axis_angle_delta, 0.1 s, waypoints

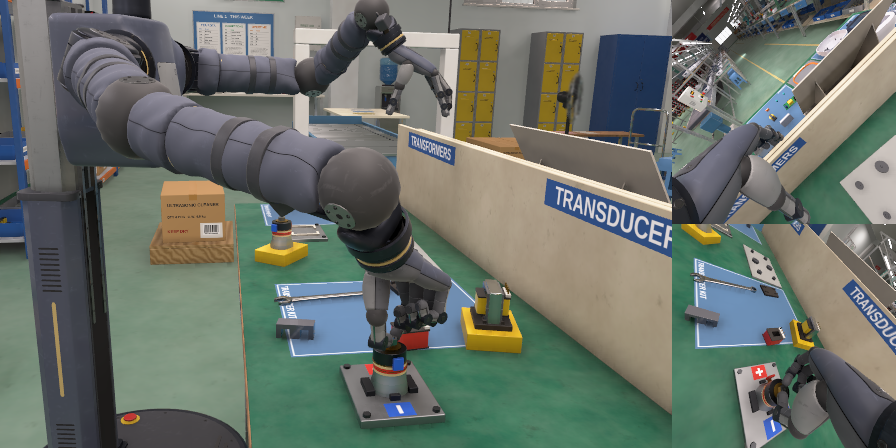R 523 -593 63, 0 0 -100, 56 83 0, 1, tips 17 35 107, 18 59 109, 6 43 74, -10 40 66, -22 39 59. L 616 89 284, 0 0 -100, -100 0 0, 96, tips 15 12 123, 21 -106 124, 4 -106 125, -13 -107 122, -28 -104 102. Base. Camera 464 -1218 358, -1 97 -24, 100 2 2

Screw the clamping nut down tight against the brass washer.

right position: 0.0 0.0 -0.1; rotation: 0.32 0.13 -0.94 0.6; gripper: 0.0; thumb: 0.1 0.6 -0.4; index: 0.1 -0.7 -0.4; middle: 0.1 0.0 -0.3; ring: 0.0 0.0 -0.3; little: 0.1 0.0 -0.3
left position: 0.0 0.0 0.0
base: 0.0 0.0 0.0
